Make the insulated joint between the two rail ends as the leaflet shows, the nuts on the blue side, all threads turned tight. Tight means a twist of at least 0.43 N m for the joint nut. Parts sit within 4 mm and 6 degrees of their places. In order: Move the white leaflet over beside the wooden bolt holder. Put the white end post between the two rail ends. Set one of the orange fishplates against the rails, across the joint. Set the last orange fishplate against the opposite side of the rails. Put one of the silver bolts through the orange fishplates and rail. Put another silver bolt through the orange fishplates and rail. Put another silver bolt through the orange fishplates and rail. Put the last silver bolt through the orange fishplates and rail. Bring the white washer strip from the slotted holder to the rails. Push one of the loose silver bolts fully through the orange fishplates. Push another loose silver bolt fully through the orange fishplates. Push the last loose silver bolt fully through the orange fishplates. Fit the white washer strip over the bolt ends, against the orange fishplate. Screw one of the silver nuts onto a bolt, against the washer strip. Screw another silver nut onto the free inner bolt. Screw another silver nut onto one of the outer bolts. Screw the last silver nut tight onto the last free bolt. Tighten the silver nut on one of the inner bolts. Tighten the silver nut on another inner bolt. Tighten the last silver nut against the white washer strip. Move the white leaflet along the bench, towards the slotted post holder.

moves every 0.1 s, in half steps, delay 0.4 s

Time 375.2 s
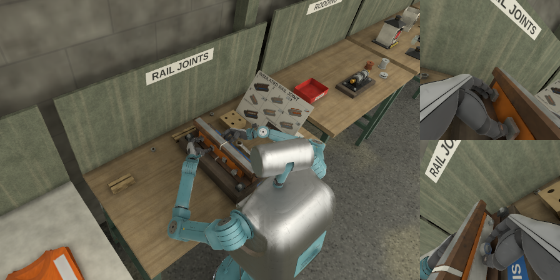C547 R541803529424518438442523578013t506526623i517564625m506545563e659791512 L515804521569534564568500426071t515496624i524410625m506410625e492809403

Rt505502501i500498500m500500505
hold
R499498498t506502500m500500502 Lt502500500
hold
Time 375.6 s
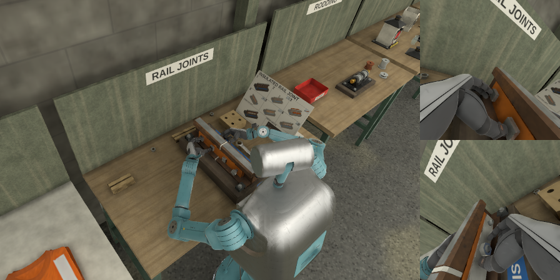C547 R542803530424518438442524578025t511519624i516575625m506544569e659790512 L515804521569535564568500426071t515497624i524410625m506410625e492809403

R500496500t507501500i500501500 L497500497
R508494509t507501500 L482500484
R517492514 L462500466t500499500
R522490521t498499500 L450496455498498501500t499500500
R519484520503500497500t496499500 L445490449498496501500
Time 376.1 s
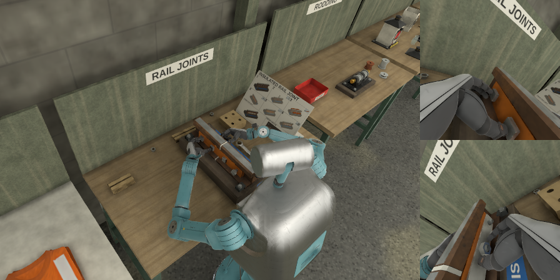C547 R542803530424518438442524578023t513520625i516573626m506543574e659791512 L515804521569535563568500426071t515497624i524410625m506410625e492809403

R511474520506498492500 L441478440494492502500
R500462518510498490500 L436466431491488505500
R494454518513498487500 L435456424489484506500
R491450520516498484500 L434452420489480506500e462466435
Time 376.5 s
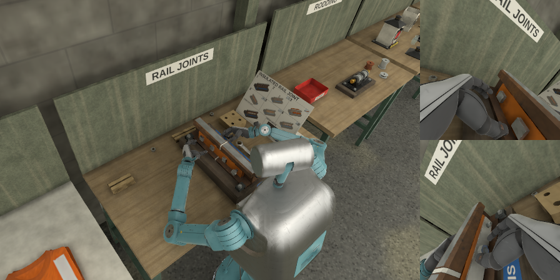C547 R545801532424518438442524578022t519521625i516574626m506544574e661790511 L508803515569535564568500427071t516496624i524410625m506410625e488808396

R490446526519496479500 L434448420487478506500
R490442529521496475500 L434448420487478506500
R490444532524496473500 L436450418485478507500
R488448533527496473500 L436452418485478507500
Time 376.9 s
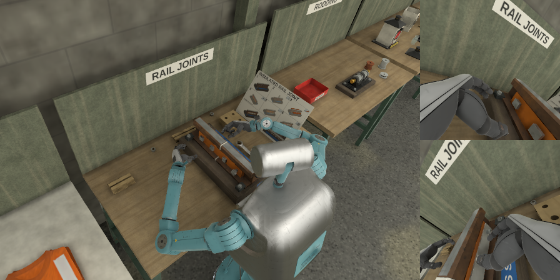C547 R546794536426527438443522579023t515520625i516574626m506544574e660784514 L495797501562540568574499433071t516497624i524410625m506410625e481805384

R489454534527494473500 L434454417485478507500
R489464534526494471500 L434458417485478507500
R491472536526496471500 L434460417486476509500e487436433
R492480535527496473500 L433464415485476510500
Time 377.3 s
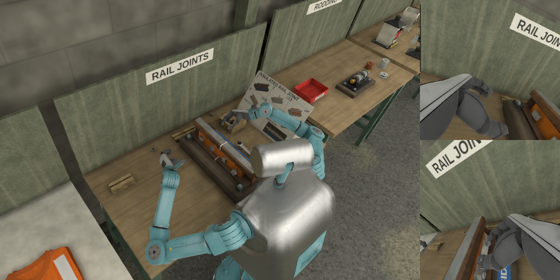C547 R544784542434548442444520580023t515520625i516574626m506544574e653776520 L480787484548550572584497447071t516497624i524410625m506410625e474796371

R494488531524496475500 L433468415484476508500
R494494528521496478500 L437472420485476507500
R496498524517496483500 L447478435487480506500
R498500517513498487500 L461486452491484505500
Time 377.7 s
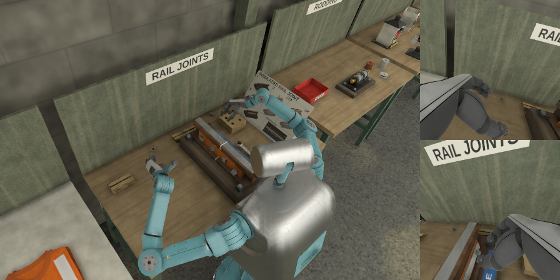C547 R542776550449571451445517582023t515520625i516574626m506544574e642768525 L465778466532560573593497462071t516497624i524410625m506410625e469784357

R499502508508500494500 L478494474494492502500
R500502503503500497500
hold
R500500500
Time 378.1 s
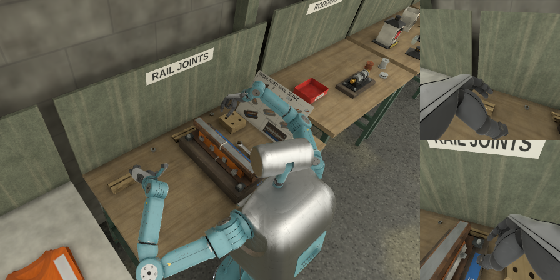C547 R542775557463585461444513582023t515520625i516574626m506544574e634762526 L451772450516569571598499478071t516497624i524410625m506410625e470771344

hold
hold
hold
hold
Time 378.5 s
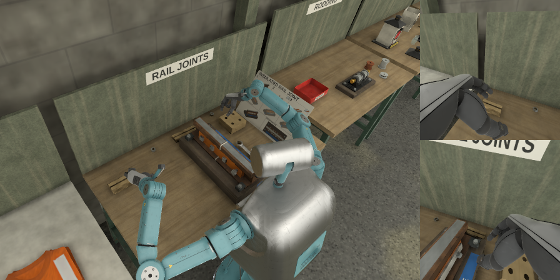C547 R542776558466587464445512582023t515520625i516574626m506544574e632761527 L448771447513571569598500482071t516497624i524410625m506410625e471769342

R499502498 L499500498
hold
R500500500
hold
B501503504
B504514516
L497502500 B508528532
B511541546
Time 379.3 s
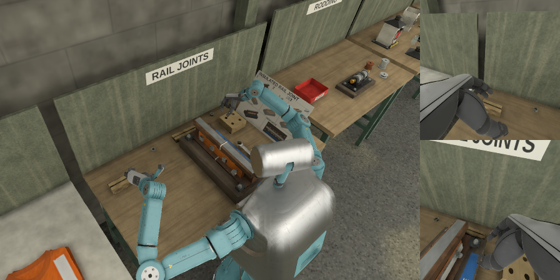C547 R542776558466587464445512582023t515520625i516574626m506544574e632761527 L448771446513571569598500482071t516497624i524410625m506410625e471769342

B512550557
B513555562
B513555562
B512550558
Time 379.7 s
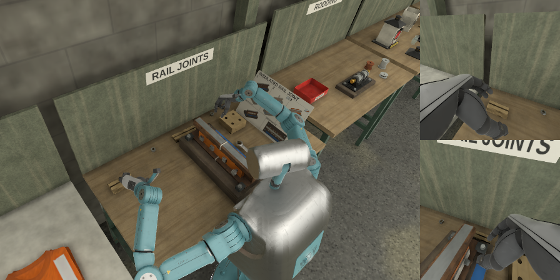C547 R529776553468587462441512580023t515520625i516574626m506544574e620761526 L441771437509571570599500487071t516497624i524410625m506410625e468769333

B510542548
B508530535
B504516519
hold
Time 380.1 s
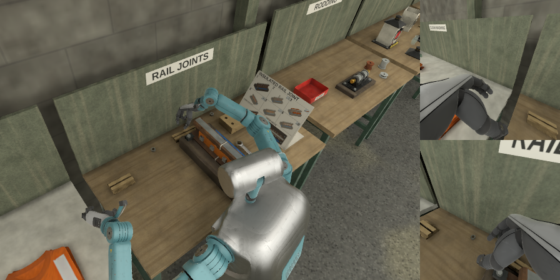C547 R479776525476587457427513567023t515520625i516574626m506544574e574761516 L413771395497571571600500505071t516497624i524410625m506410625e460769298

hold
hold
hold
hold
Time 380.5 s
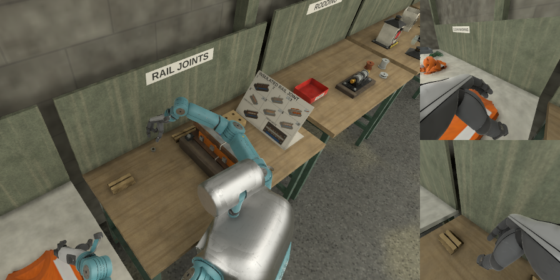C547 R451776503481587455420513559023t515520625i516574626m506544574e547761505 L401772367489571570599499516071t516497624i524410625m506410625e458769277

R500500500
hold
hold
R491510518520498489500
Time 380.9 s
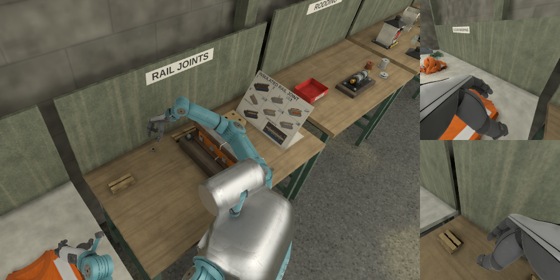C547 R453776504480587455420512559023t515520625i516574626m506544574e548761506 L402772368489571570599500516071t516497624i524410625m506410625e459769277

R482522538540494480500
R474544550554492474500
R473568558560492472500
R477586560557492471500
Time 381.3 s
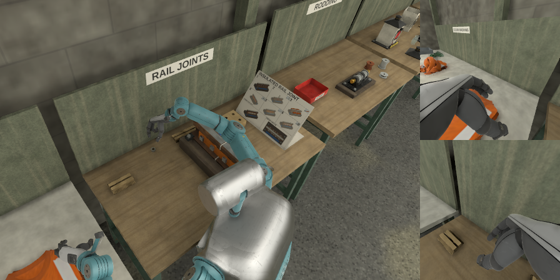C547 R452776504480587455420512559023t515520625i516574626m506544574e548761506 L402771368489571570599500516071t516497624i524410625m506410625e459769277

R480598555554492474500
R484608547548494479500
R486606540540494483500e474532480
R490590529528496487500
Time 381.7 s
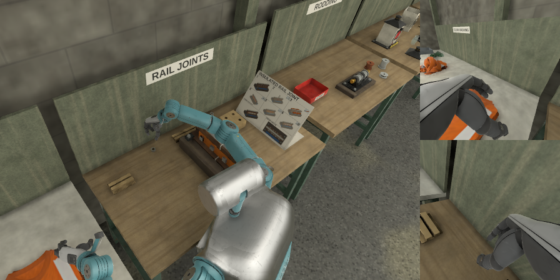C547 R449785516499599487419507558023t515520625i516574626m506544574e538758502 L402771368489571570599500516071t516497624i524410625m506410625e459769277

R494568515518498493500
R497538505
R500514500
hold
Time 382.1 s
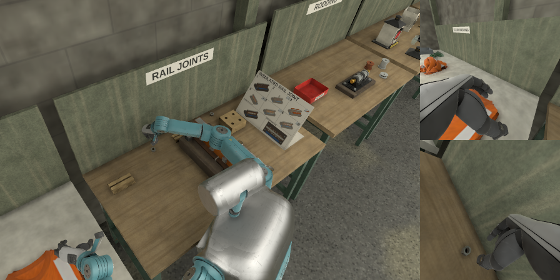C547 R446806527516596521417502555023t515520625i516574626m506544574e531764497 L402771368489571570599500516071t516497624i524410625m506410625e459769277

R500500500
hold
hold
Re500484503
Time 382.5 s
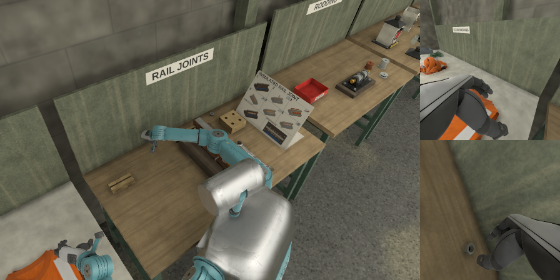C547 R445815530519594529416500555023t515520625i516574626m506544574e529768496 L402771368489571570599500516071t516497624i524410625m506410625e459769277

Re499472506
Re498468504
Re498468501
Re497466500
Re494470499
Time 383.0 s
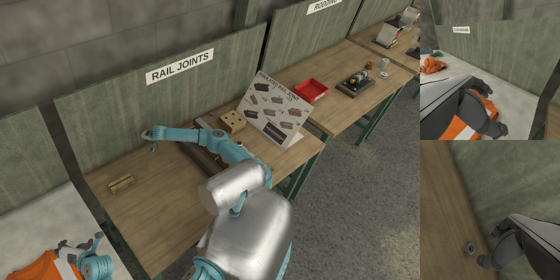C547 R445816530519594529416500555023t515520625i516574626m506544574e529766496 L402771368489571570599500516071t516497624i524410625m506410625e459769277

hold
hold
hold
hold
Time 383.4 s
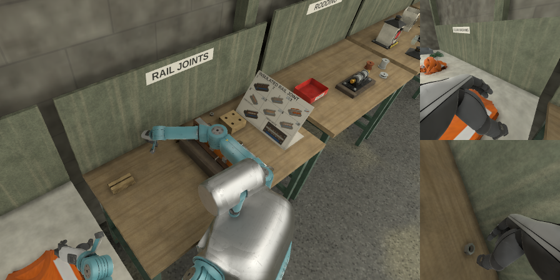C547 R445815530519594529416500555023t515520625i516574626m506544574e529760496 L402771368489571570599500516071t516497624i524410625m506410625e459769277

hold
R501522502500494500500
R503544500500490500500
R503548500502490499500
R501540502
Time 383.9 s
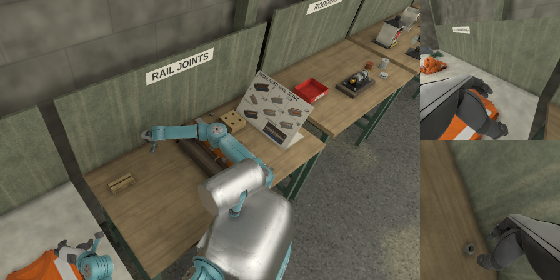C547 R445815530519594529416500555023t515520625i516574626m506544574e529757496 L402771368489571570599500516071t516497624i524410625m506410625e459769277

R501532502500498500500
R500528500
R500516500
hold
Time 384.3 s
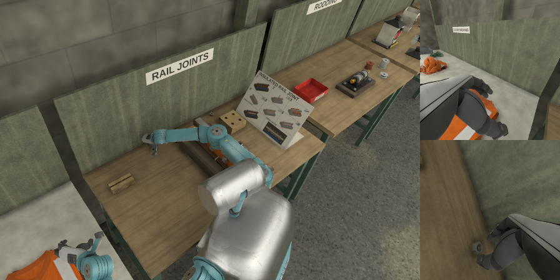C547 R446823530517594530413500550023t515520625i516574626m506544574e529761497 L402771368489571570599500516071t516497624i524410625m506410625e459769277

hold
hold
R500500500
hold
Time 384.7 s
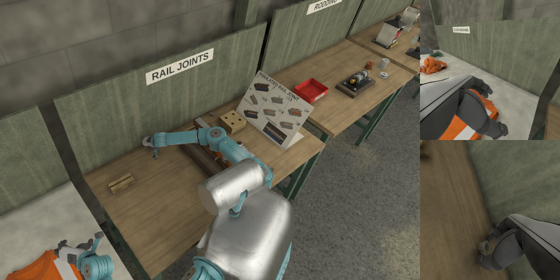C547 R446828530517594530413500549023t515520625i516574626m506544574e529764496 L402771368489571570599500516071t516497624i524410625m506410625e459769277

R501500502
Re500492500
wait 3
Rt500506500i500495500
hold
Ri500495500
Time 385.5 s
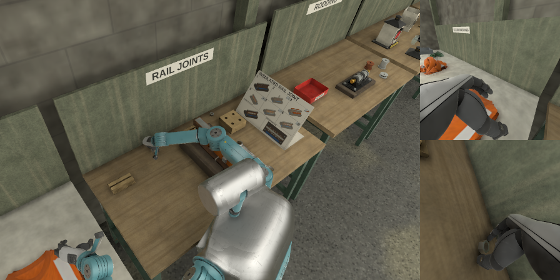C547 R446828530517594530413500549023t515520625i516574626m506544574e529763496 L402771368489571570599500516071t516497624i524410625m506410625e459769277

Rt500505500i500494500
Rt500505500
Ri500494500
Rt500505500i500494500
Rt500504499i500495499
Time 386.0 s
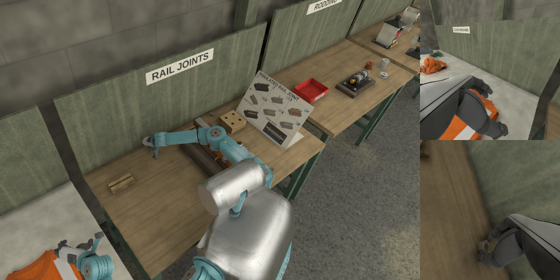C547 R446828530517594530413500549016t515526625i516569626m506544574e529763496 L402771368489571570599500516071t516497624i524410625m506410625e459769277

Rt500510497i501490497m500500497
Rt501515495i502485495
Rt501516495i502485495m500500497
Rt501517495i502483495m500500497
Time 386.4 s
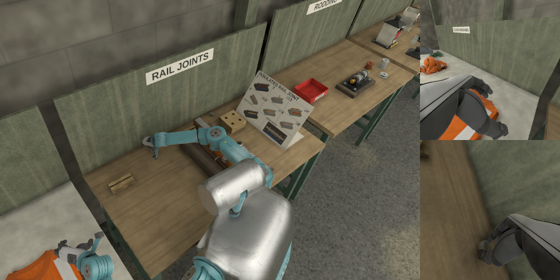C547 R446828530517594530413500549010t515529625i516565626m506544574e529763496 L402771368489571570599500516071t516497624i524410625m506410625e459769277

Rm500500497
Rm500500497
Rm500500497
R500490500
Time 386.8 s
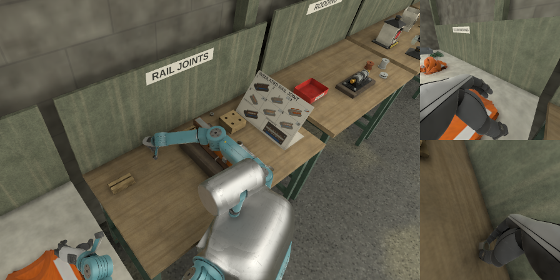C547 R446828530517594530413500549009t515530624i515564626m506544572e529763496 L402771368489571570599500516071t516497624i524410625m506410625e459769277

R500474500i503484494m500500497
R499458498
R499450496498498501500m500500497
R500446490496498501500
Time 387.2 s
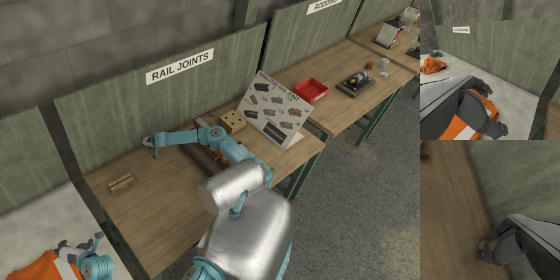C547 R446828530517594530413500549009t515530624i515563626m507544568e529763496 L402771368489571570599500516071t516497624i524410625m506410625e459769277

R500438482493500504500
R502430467489500506500m500501498
R504420458484498508500e527458514
R508414447477496513500
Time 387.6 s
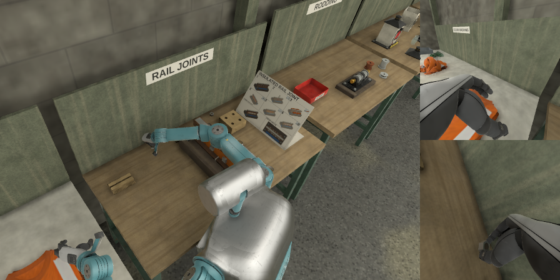C547 R446819530516594529413500549009t515530624i516563625m507544565e530760497 L402771368489571570599500516071t516497624i524410625m506410625e459769277

R510410437473496517500
R515412430467496519500
R523418427462496523500
R532426425459494529500
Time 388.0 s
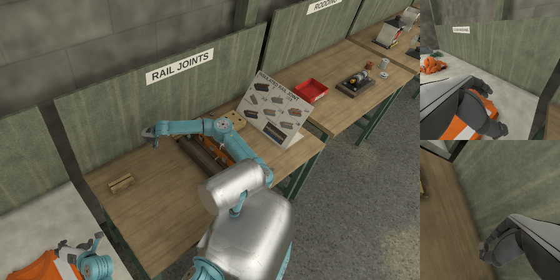C547 R446804522511597520412500548009t515530624i516563625m507545563e534753500 L402771368489571570599500516071t516497624i524410625m506410625e459769277

R540436423455494534500e581502526
R542452432457494533500
R540470444463496528500
R528488464474498519500
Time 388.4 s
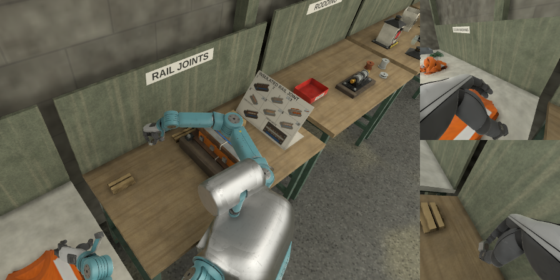C547 R449786506494600497411496545009t515530624i516563625m507545562e544747504 L402771368489571570599500516071t516497624i524410625m506410625e459769277

R513496484486498509500
hold
hold
hold
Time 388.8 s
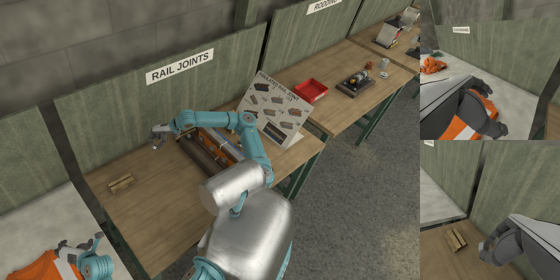C547 R457776491473592470411488544009t515530624i516563625m507545562e561749509 L402771368489571570599500516071t516497624i524410625m506410625e459769277

B498497498
B494489491
B488478481
B482468471
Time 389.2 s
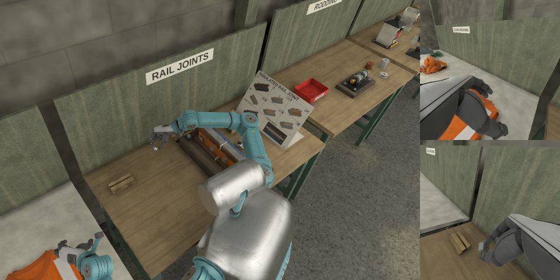C547 R457776490471590467411488544009t515530624i516563625m507545562e564751509 L402771368489571570599500516071t516497624i524410625m506410625e459769277

B476459463
B472452457
B469448454
B468447452
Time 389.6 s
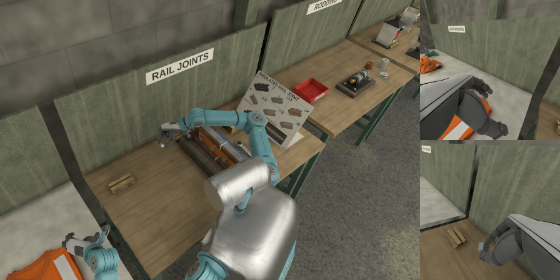C547 R468776498470590468413488548009t515530624i516563625m507545562e572751512 L408772378492571570599500512071t516497624i524410625m506410625e461769283

B469448453
B471451456
Rt503517495i502484495 B475457461
B480465468
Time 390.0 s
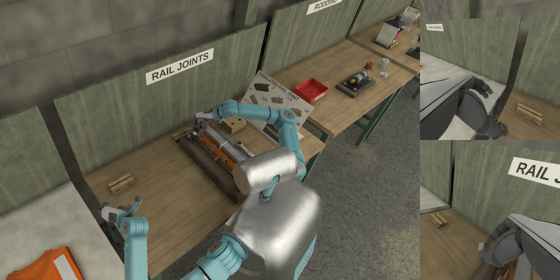C547 R509776521466590472420488559009t515530624i516563625m507545562e611751520 L433771410501571571600500499071t516497624i524410625m506410625e471769307

B485474476
B491485486
hold
hold
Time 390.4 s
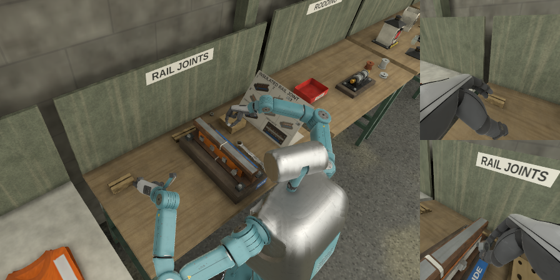C547 R551776538462590477429488569009t515530624i515563625m507545562e654751524 L462771438510571570599500486071t516497624i524410625m506410625e486769332

hold
hold
hold
hold
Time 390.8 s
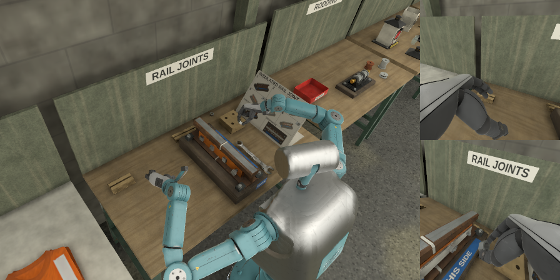C547 R563776542462590478431488571009t516530624i515563625m507545562e669751524 L469771445512571569598500482071t516497624i524410625m506410625e492769340

hold
hold
R509498482493498511500 L524514517500510497500t500499500i500501500m500501500
R518500465488498523500 L548530533502520496500t500493500i500507500m500507500
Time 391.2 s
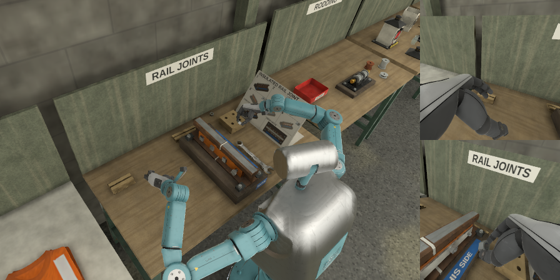C547 R562776541462590478431488571009t516530624i515563625m507545562e668751524 L469771445513571570598500482071t516497624i524410625m506410625e492769340

R529506450484496531500t501517495 L571540545503528495500t500488500i500512500m500512500
R536514442481496536500 L585544550506532492500t499488500i500512500m500512500
R539522437479496538500 L592546549508534491500t500499500i500501500m500501500
R540530439479494538500 L595544543510532490500t500492499i500503499m500503499
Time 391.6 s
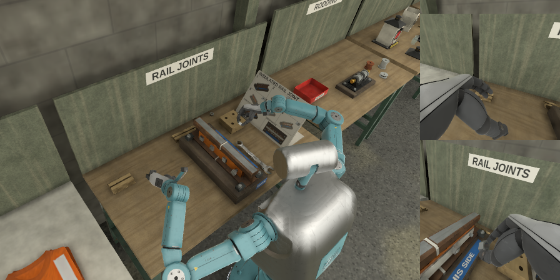C547 R563776539457587475431487571009t516530624i515563625m507545562e670751523 L472774447517570569597498478071t516496624i524411625m506410625e492769341

R540538441482494535500 L599542538514530489500t500498500i500503500m500503500
R538542445484494531500 L595540533515528490500t500496500m500505500
R525532458489496522500 L570530523512520493500t500497500m500502500
R514522476493498514500 L543518511508512494500t501487498i500506499m500506499
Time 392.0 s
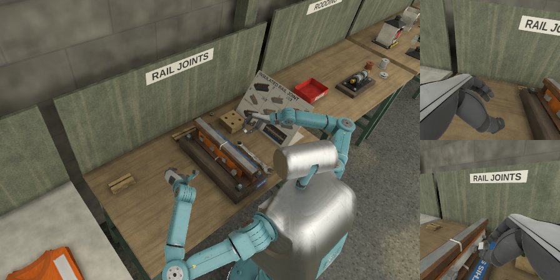C547 R570778526437569464434478572009t516530624i515563625m507545562e686757517 L491783457536566566590495456051t515487624i524421625m506420625e492778346

R508516481496498508500 L529514507506508495500t500498500i500502500m500501500
R506516482495498507500 L528514506505508496500t500502500i500499500
R507516484495498507500 L529514507505508496500
R507514484496498508500e510526490 L529512507506506498500e507510502
